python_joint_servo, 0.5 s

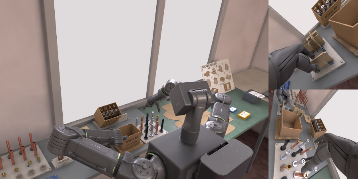R joints 91 68 -85 104 98 -59 -10, 526 -260 171, 0 0 -100, 71 70 0, 60, tips 13 -11 103, 13 88 104, 5 37 62, -9 34 56, -18 33 50. L joints 108 39 -124 130 42 -73 110, 466 123 70, 7 1 -100, -99 -9 -7, 4, tips 12 -27 104, 13 -52 105, 6 -37 62, -8 -34 55, -18 -33 50. Torso joints 650. Base. Camera -349 621 952, 68 -57 -46, -61 -79 8
right.servo_j([1.592, 1.187, -1.475, 1.817, 1.708, -1.036, -0.174])
right.gripper.move(0.060)
right.move_thumb(0.013, -0.011, 0.103)
right.move_index(0.013, 0.088, 0.104)
right.move_middle(0.005, 0.037, 0.062)
right.move_ring(-0.009, 0.034, 0.056)
right.move_little(-0.018, 0.033, 0.050)
left.servo_j([1.878, 0.681, -2.170, 2.277, 0.733, -1.275, 1.926])
left.gripper.move(0.004)
left.move_thumb(0.012, -0.027, 0.104)
left.move_index(0.013, -0.052, 0.105)
left.move_middle(0.006, -0.037, 0.062)
left.move_ring(-0.008, -0.034, 0.055)
left.move_little(-0.018, -0.033, 0.050)
torso.move(0.650)
base.move(0.000, 0.000, 0.000)

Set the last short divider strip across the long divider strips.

right.servo_j([1.589, 1.188, -1.477, 1.818, 1.706, -1.031, -0.175])
right.move_thumb(0.013, -0.010, 0.103)
right.move_index(0.013, 0.089, 0.104)
right.move_middle(0.005, 0.036, 0.063)
right.move_little(-0.018, 0.033, 0.051)
left.servo_j([1.866, 0.673, -2.184, 2.271, 0.711, -1.269, 1.942])
left.gripper.move(0.000)
left.move_thumb(0.012, -0.031, 0.104)
left.move_index(0.013, -0.047, 0.105)
left.move_little(-0.018, -0.033, 0.049)
torso.move(0.652)
